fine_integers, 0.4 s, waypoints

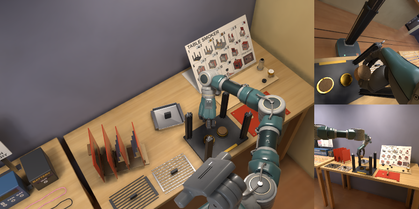R 491 -338 201, -2 -1 -100, -77 64 0, 38, tips 15 18 125, 24 72 126, 6 72 125, -10 43 56, -22 42 50. Base. Camera -116 217 1477, 53 -26 -81, -54 -84 -9
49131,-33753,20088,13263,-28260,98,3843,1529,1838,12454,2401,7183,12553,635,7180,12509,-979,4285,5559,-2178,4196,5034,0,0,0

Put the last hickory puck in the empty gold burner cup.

49131,-33753,11088,13423,-28512,16,2261,1629,3539,12154,2301,6383,12353,636,6398,12251,-1020,4258,5582,-2132,4162,5096,4,-98,-6
